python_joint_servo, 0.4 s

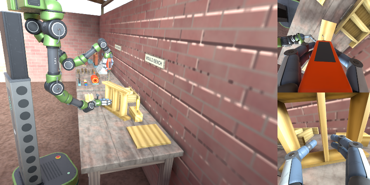R joints -6 -10 66 139 -42 -57, 548 -156 133, 99 -13 0, -13 -99 0, 36, tips 0 -27 145, 12 26 146, -12 26 147. L joints -31 35 97 -24 -96 -151, 609 -40 419, 2 -1 -100, 99 14 2, 35, tips 0 26 144, 12 -27 146, -12 -26 146. Torso joints 749. Base. Camera -316 -1448 745, 66 69 -31, 74 -67 8
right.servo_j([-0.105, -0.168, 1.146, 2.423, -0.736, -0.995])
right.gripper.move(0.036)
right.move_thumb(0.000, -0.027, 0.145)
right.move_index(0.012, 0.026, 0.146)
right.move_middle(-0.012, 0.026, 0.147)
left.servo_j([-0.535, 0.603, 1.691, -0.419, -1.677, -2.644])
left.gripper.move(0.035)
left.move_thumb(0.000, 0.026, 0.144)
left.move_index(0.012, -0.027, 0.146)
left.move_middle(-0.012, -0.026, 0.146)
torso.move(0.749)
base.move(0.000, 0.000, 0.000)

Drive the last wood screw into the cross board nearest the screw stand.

right.servo_j([-0.105, -0.167, 1.145, 2.422, -0.736, -0.994])
right.gripper.move(0.037)
right.move_thumb(0.000, -0.028, 0.145)
left.servo_j([-0.535, 0.594, 1.694, -0.419, -1.661, -2.638])
left.gripper.move(0.020)
left.move_thumb(0.000, -0.006, 0.130)
left.move_index(0.012, 0.000, 0.137)
left.move_middle(-0.012, 0.000, 0.137)
